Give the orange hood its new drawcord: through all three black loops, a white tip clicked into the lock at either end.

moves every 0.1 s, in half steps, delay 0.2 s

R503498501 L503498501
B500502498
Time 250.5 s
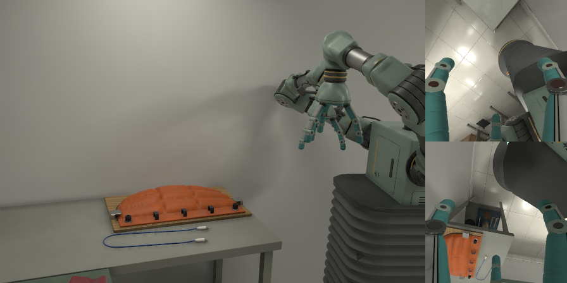C514 R598584606499600500505500400142t500418647i571541647m429541647e583549669 L588562541500600500495500600142t500582647i571459647m429459647e616525481

B500506492
B500512483
B500518473
B500524465
B500530457
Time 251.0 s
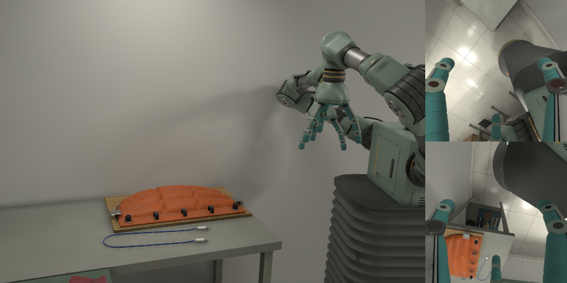C514 R600584605500600500501500400142t500418647i571541647m429541647e587550668 L586562541500600500499500600142t500582647i571459647m429459647e612525479

B501536450
B501541442
B502545435
B502549429
B503553424
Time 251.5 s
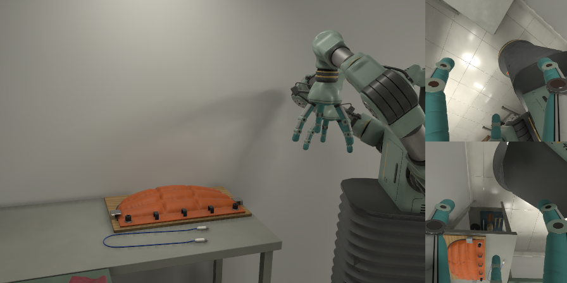C514 R605584600500600500482500402142t500418647i571541647m429541647e603550664 L580562539500600500518500598142t500582647i571459647m429459647e593525474

B503556420
B503559417
B503560415
B503561412
B504562411
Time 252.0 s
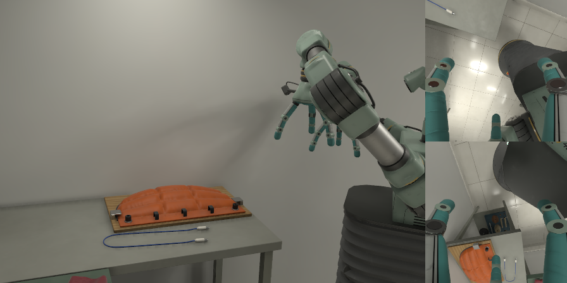C514 R610584590499600500455500411142t500418647i571541647m429541647e627550652 L569562539500600500545500590142t500582647i571459647m429459647e564525472

B504562412
B504561413
B503559415
B503557418
B503554422
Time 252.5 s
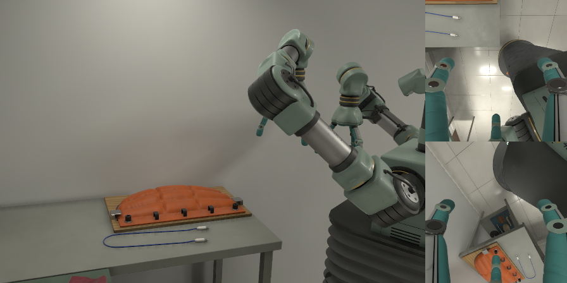C514 R612584578500600500430500429142t500418647i571541647m429541647e648550632 L557562542500600500570500572142t500582647i571459647m429459647e533525480

B503551427
B502548432
B501543438
B501538445
B501533453
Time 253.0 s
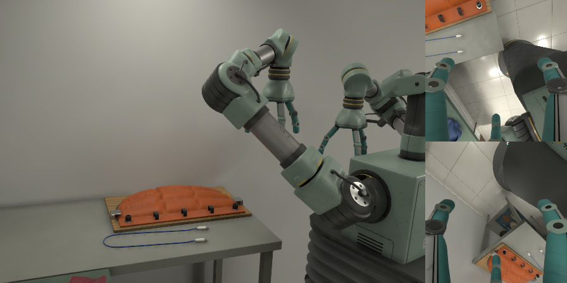C514 R611584568500600500414500449142t500418647i571541647m429541647e660550612 L549562547500600500586500552142t500582647i571459647m429459647e510525494

B500528460
B500522468
B500516478
B500509487
hold
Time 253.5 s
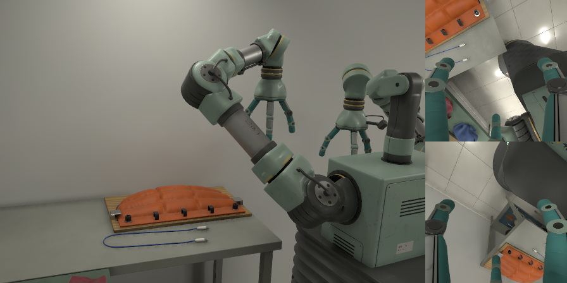C514 R610584563500600500408500460142t500418647i571541647m429541647e664550600 L546562550500600500592500540142t500582647i571459647m429459647e499525503

hold
hold
hold
hold
L489514501503496505500t500498500i498501500m502501500
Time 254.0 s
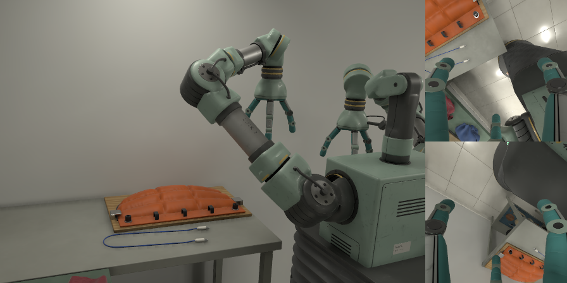C514 R611584563500600500408500461142t500418647i571541647m429541647e664550599 L546562551500600500592500539142t500582647i571459647m429459647e499525504

L478530506503490510500t500490500i491505500m509505500
L463554511504484518500t500488500i490506500m510506500
L451572514505478524500t500489500i490506500m510506500
L442584519507474528500t500493500i491505500m509505500
L439588520508472530500t500494500i490506500m510506500
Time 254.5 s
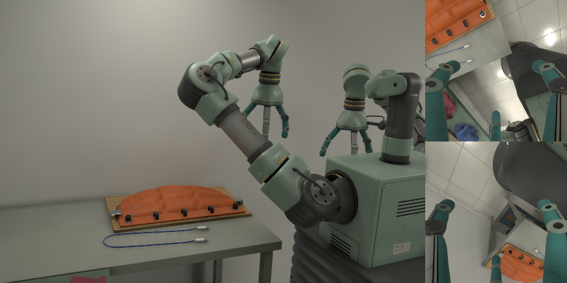C514 R610584563500600500408500461142t500418647i571541647m429541647e664550599 L541568552493600501589506545124t500570647i561465647m439465647e497527504

L437590521508472531500t500495500i490506500m510506500
L439590520508474531500t500494500i490505500m510506500
L439590520508474531500t500493500i490506500m510506500
L439590520508474531500t500492500i490506500m510506500
L437590521508472531500t500492500i490506500m510506500
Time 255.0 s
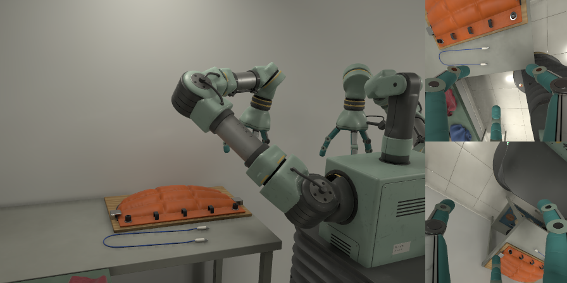C514 R610584563500600500408500461142t500418647i571541647m429541647e664550599 L528586557472596503576520561096t500560647i546473647m454473647e494532507

L437590521508472531500t500492500i490506500m510506500
L437592521508472530500t500491500i490506500m511506500
L439592520508474530500t500492500i489506500m511506500
L439592520508474530500t500489500i489506500m511506500
L437590521510474531500t500488500i489506500m511506500
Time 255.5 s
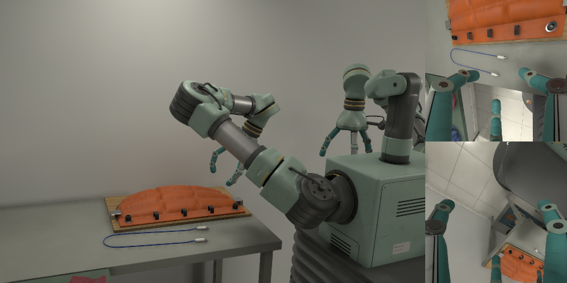C514 R610584563500600500408500461142t500418647i571541647m429541647e664550599 L515604561453588500558531575064t500547647i532482647m469482647e493539514

L437590521508474531500t500488500i489506500m511506500
L437590521508474531500t500487500i495503500m505503500
L441586520508476530500t500487499i495503499m504503499
L447580519508478525500t500487499
L452570516506480522500t500498499i493504498m506504498
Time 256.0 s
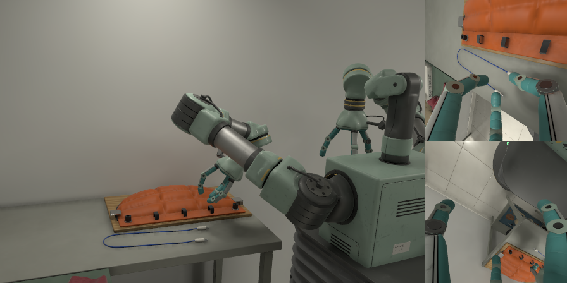C514 R610584563500600500408500461142t500418647i571541647m429541647e664549599 L502622566437577495537536586033t500528647i520489647m481489647e494548523

L458560514507484519500t500498500i499501500m501500500
L465548510505488515500t500499500i498501500m502501500
L473536508503492512500t500495499i497502498m504502498
L485522505t500501500i501500500m500499500
Lt500498499i497502498m503502498
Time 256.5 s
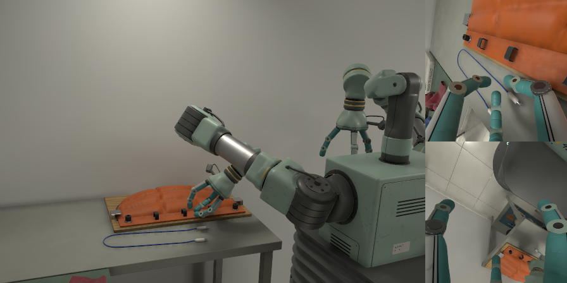C514 R610584563500600500408500461142t500418647i571541647m429541647e664549599 L494634569428569490523537590022t500522646i515491646m485491646e495557530

Lt500499501i503498502m497498502
Lt500498500i499500500m501501500
Lt500497499i497501499m503502499
Lt500500501i502499501m498499501
Lt500500501
hold
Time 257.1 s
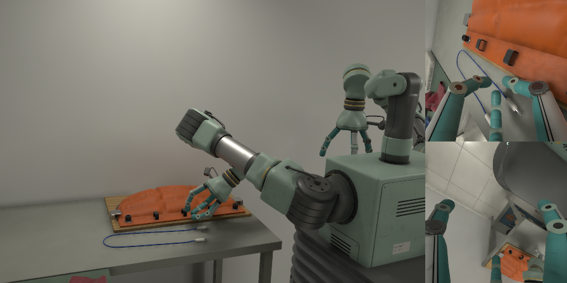C514 R610584563500600500408500461142t500418647i571541647m429541647e664549599 L493635569427568490521537590018t500519646i513492645m487492645e496558531

L501496497
L503494496
hold
hold
hold
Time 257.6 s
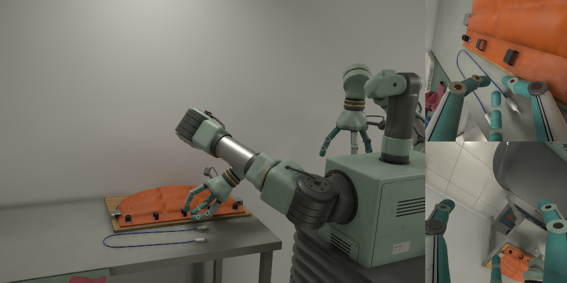C514 R610584563500600500408500461142t500418647i571541647m429541647e664549599 L493635569427568490522537590023t500520647i517490647m483490647e495557531

hold
L515508484500494500500
L526520472500490500500
L536532463500488500500
L532536465502490499500e501538515
L524534475e500538513
L513532485500496500500t500495500i496502500m504502500
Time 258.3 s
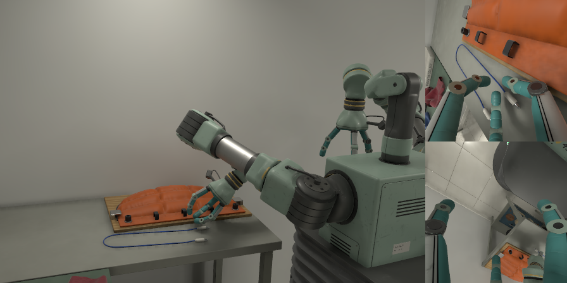C514 R610584563500600500408500461142t500418647i571541647m429541647e664549599 L496638565428568486517537591023t500520647i517490647m483490647e496560533

L505522493500498500500i495503500m505503500
Lt500494500
L502506499t500495500i495503500m505503500
Lt500497499i497502498m503502498
Lt500499499m503502498
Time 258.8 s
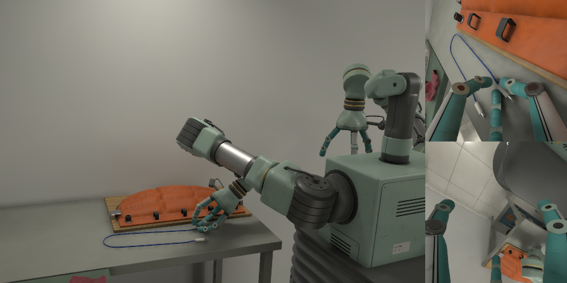C514 R610584563500600500408500461142t500418647i571541647m429541647e664549599 L499643563428568485515536592013t500514647i512493647m487492647e496564534

hold
L502498499
L501490497
L492470497
L478448495
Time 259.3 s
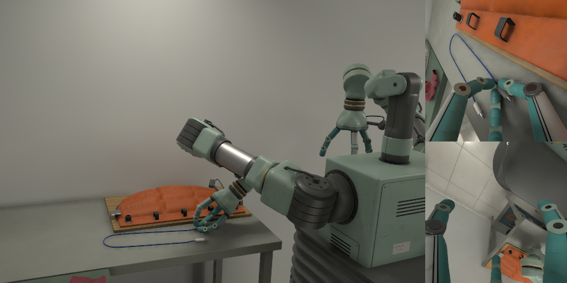C514 R610584563500600500408500461142t500418647i571541647m429541647e664549599 L499644563428568485515536592009t500513646i510494645m489492647e496565534

L452436492500492500500
L426438489500484500500
L396454486500472500500t500498499m501503499
L373472485500464500500
L359488483500458500500
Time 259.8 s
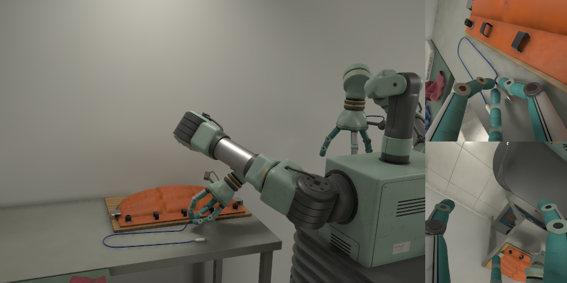C514 R611584563500600500408500461142t500418647i571541647m429541647e664549599 L491635562429568482511537592010t500514646i510494645m489492646e492557527

L354494486500456500500
L357496484501456502500
L367498486501458502500e482536491
L385502495501466502500
L404510508501472502500
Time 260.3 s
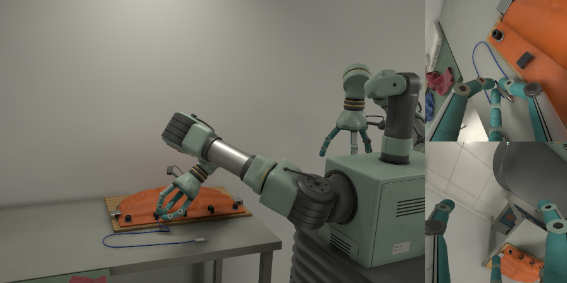C514 R610584563500600500408500461142t500418647i571541647m429541647e664549599 L464633559438569462485537592010t500513646i510494645m489493646e486560520

L436514519
L465514524
L489508519
hold
hold
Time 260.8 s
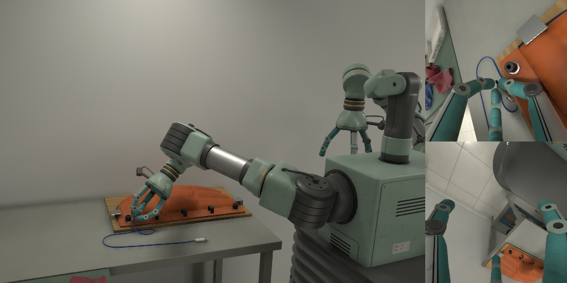C514 R610584563500600500408500461142t500418647i571541647m429541647e664549599 L449635561444568453471537588010t500513646i510494645m489493646e487567524

L502498499
hold
hold
L503500507500508500500
L508504516500518500500
L514508524500532500500
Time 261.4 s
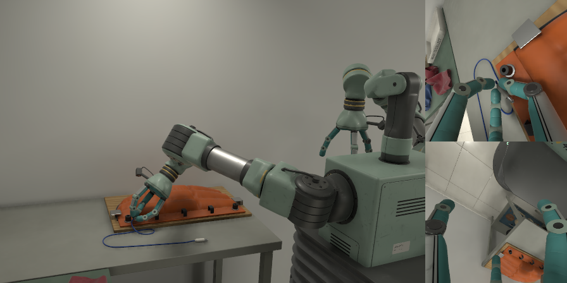C514 R610584563500600500408500461142t500418647i571541647m429541647e664549599 L449636562443568454471536589010t500513646i510494645m489493646e487567524

L518508529500542500500
L524508526500546500500
L528504522500544500500
L530504517500532500500
L528500513500520500500
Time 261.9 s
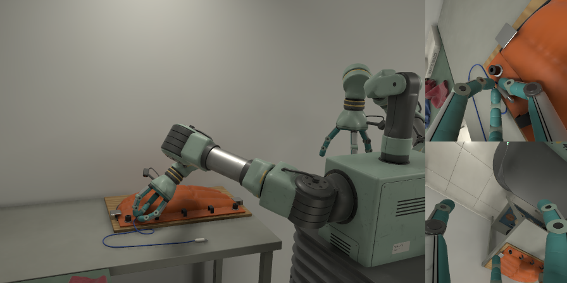C514 R610584563500600500408500461142t500418647i571541647m429541647e664549599 L451638567434568467492537593010t500513646i510494645m489493646e486566522

L524500508
L519498507m500502499
L512496503t500499500m500501500
Lt500501500i501500500m499500500
L504492498t500503500i502499500m498499500
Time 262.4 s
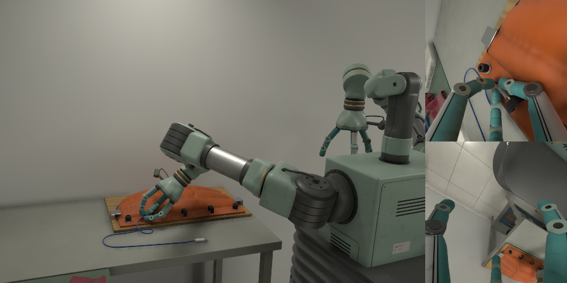C514 R610584563500600500408500461142t500418647i571541647m429541647e664549599 L455639570431568475503537593010t500513646i510494645m488493646e486566522

Lt500504500i504498500m497498500
L501490497t500505500i504497500m496498500
L501492497502500499500t500511500i511493501m490494500
L501492497505500491500t500510500i511494501m491495500
L502492499508500479500i509495501
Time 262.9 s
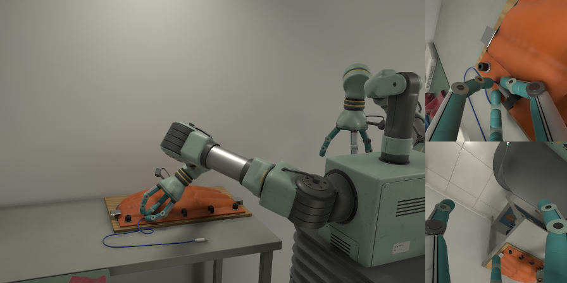C514 R610584563500600500408500461142t500418647i571541647m429541647e664549599 L456638570431568475503537593019t500519646i513492645m485491646e486565522

L502494499514500464500t500503500m496498500
L501494497517500452500
L503494496521500446500
L502494499521500441500
L502494499522500440500
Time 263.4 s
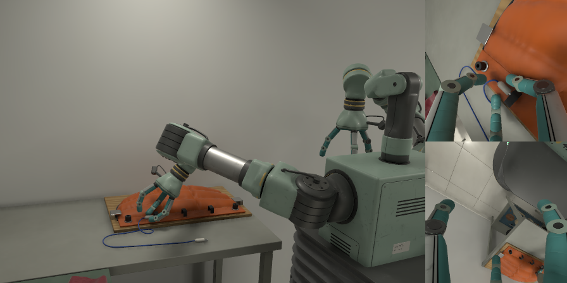C514 R610584563500600500408500461142t500418647i571541647m429541647e664549599 L456638570445581480509529595039t500527646i524487646m476486646e482566514

L502496499522500443500
L502494499519500451500
L504496498515500462500
L504496498510500475500
L504496498
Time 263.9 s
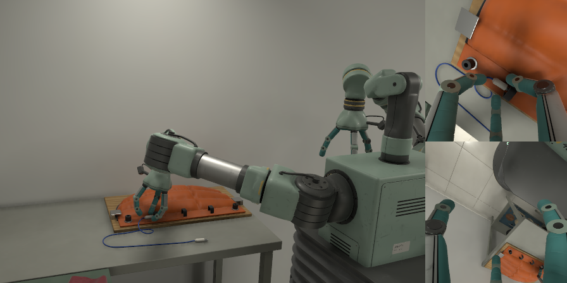C514 R610584563500600500408500461142t500418647i571541647m429541647e664549599 L457638570479597492516511598040t500528646i524486646m476486646e477570505

hold
hold
hold
hold
hold
L502498499502500495500
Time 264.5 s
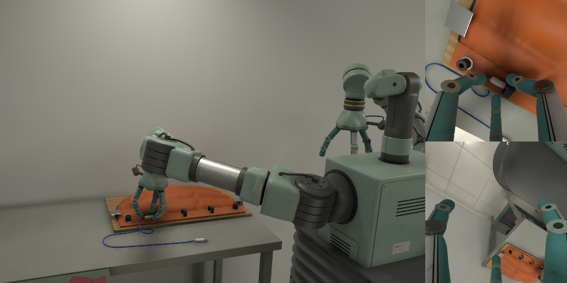C514 R610584563500600500408500461142t500418647i571541647m429541647e664549599 L458638571487599496517507598040t500528646i524486646m476486646e476570504

L503500501505500487500
L506500504508500479500
L514502507508500479500
L524500508506500484500
L532498511
L536496511
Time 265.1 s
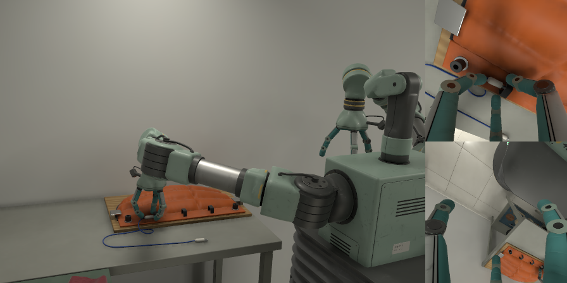C514 R610584563500600500408500461142t500418647i571541647m429541647e664549599 L459638572498600499518501598040t500528646i524486646m476486646e476572503

L539498512
L534498510
L526498508
L517496503
hold
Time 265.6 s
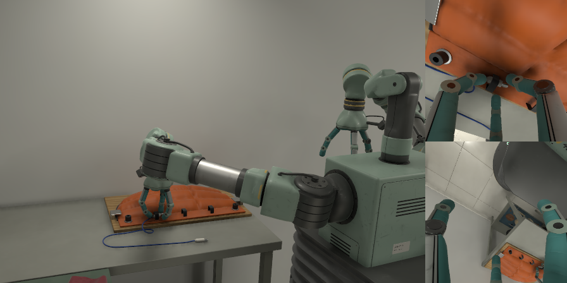C514 R610584563500600500408500461142t500418647i571541647m429541647e664549599 L465639574499600500518500598040t500528646i524486646m476486646e476572504

L504494498497500508500
L499494498494500516500
L499494498494500516500
hold
hold
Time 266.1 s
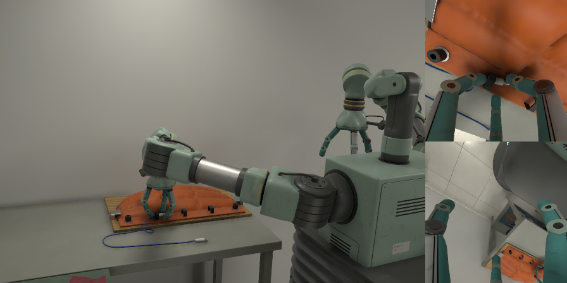C514 R610584563500600500408500461142t500418647i571541647m429541647e664549599 L466638574494600498518503598040t500528646i524486646m476486646e477571505

hold
hold
L504496500496500511500
L506494499493500523500
L507494501487502537500
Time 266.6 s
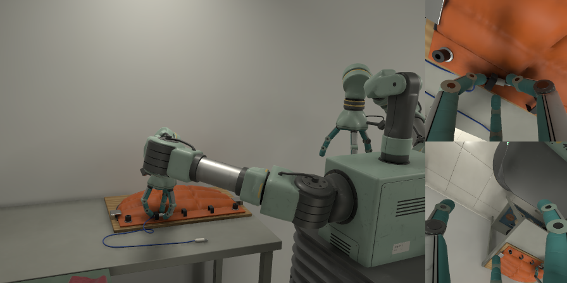C514 R610584563500600500408500461142t500418647i571541647m429541647e664549599 L465638574491600497517505598040t500528646i524486646m476486646e477571506

L508494503482500551500t500496500i497501500m503502500
L509494505478500557500t500495500i497502500m504502500
L510494506478500561500i497502500m504502500
L508496507478500561500t500495500i497502500m504502500
L508498507478500561500i497502500m504503500
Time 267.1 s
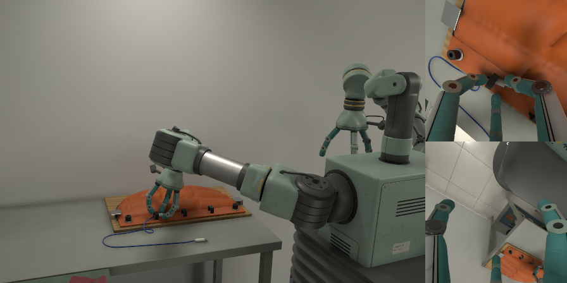C514 R610584563500600500408500461142t500418647i571541647m429541647e664549599 L466638574462591486514521597032t500523646i521488646m479487646e482566514

L505500506480500556500t500499500i499500500m501501500
L506504504483500548500t500497499i496502499m504503499
L504506503t500497500i498501500m502501500
L503506501494500516500t500496500i497502500m504502500
L502504499t500497501i497501501m503502501
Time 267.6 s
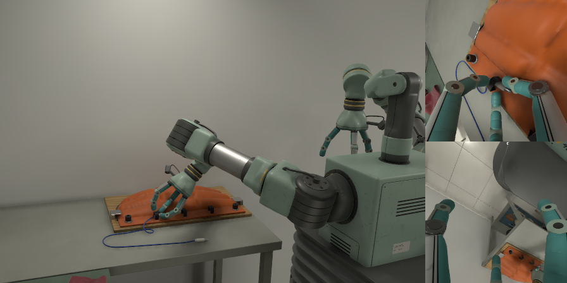C514 R610584563500600500408500461142t500418647i571541647m429541647e664549599 L466638576433570476504536593023t500519646i517490646m483490646e491564528

Lt500496500i497502500m504502500
Lt500496500i497502500m504502500
Lt500495500i496503500m505503500
L508498503t500499500i499500500m501501500
L517498507t500497498i495503497m504504497
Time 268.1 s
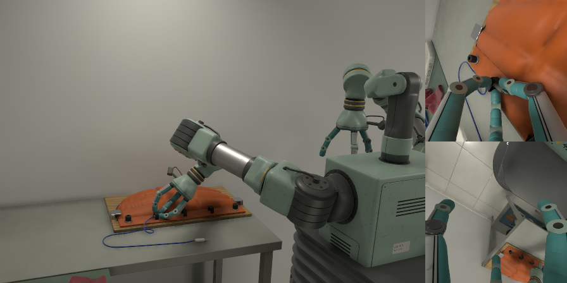C514 R610584563500600500408500461142t500418647i571541647m429541647e664549599 L466639576431568475503537593015t500513647i515491647m487492647e492565530

L534500510i494503496m505504496
L550498512t500495498i491506496m506505497
L562500510i492505497m504504498
L566498508i495503498
L555498505t500497499i500500501m502504499
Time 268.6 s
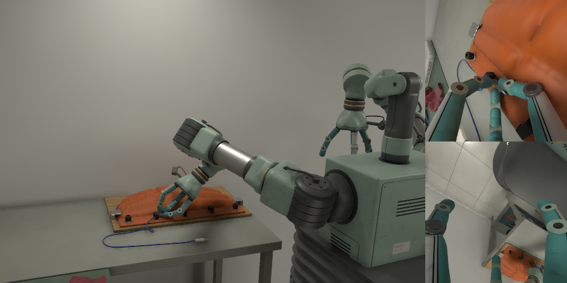C514 R610584563500600500408500461142t500418647i571541647m429541647e664549599 L472639578431568475503537593008t500512646i509495644m490492646e495564533

L541496502m501505499
L525498501i501499501
L513498500500500500500t500498499m501504499
L509496500t500499499m501501499
L508494498t500501500m500499500
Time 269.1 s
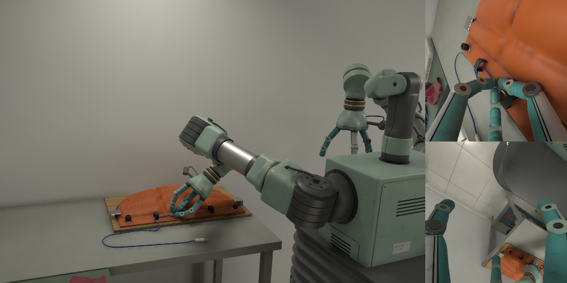C514 R610584563500600500408500461142t500418647i571541647m429541647e664549599 L479639579431568475503536593008t500512647i509495645m490492647e498564536

L505492497t500502500i502499500m498499500
Lt500503500i503498500m497498500
L503492496t500504500i504498500m496498500
L501492497t500513499i512493501m489495500
L499492498505500491500t500515499m489496500
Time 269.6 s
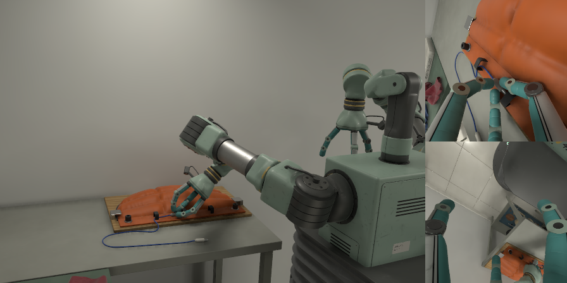C514 R610584563500600500408500461142t500418647i571541647m429541647e664549599 L480638579431568475503537593015t500517647i512493645m487490647e498563536

L496492497508500480500t500511499i510495501
L494494496514500464500t500507500i505497501e451512448
L493494495517502452500t500504501
L493496495520502444500m499500500
L491496495521502441500t500501501
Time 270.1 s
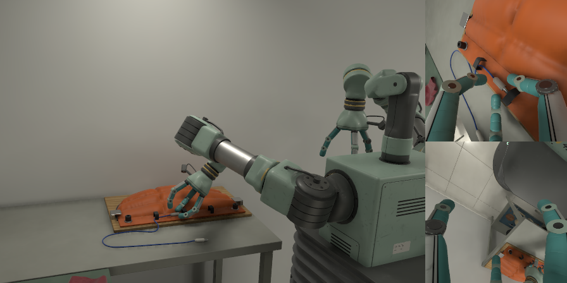C514 R610584563500600500408500461142t500418647i571541647m429541647e664550599 L479637578442579479508531595040t500530645i523487646m477486647e492563529

L491496495521500441500t500501501
L491494495522500443500t500500501i501500500
L494494496519500451500t500498501
L496494495515500462500t500497500
L496496497510500475500
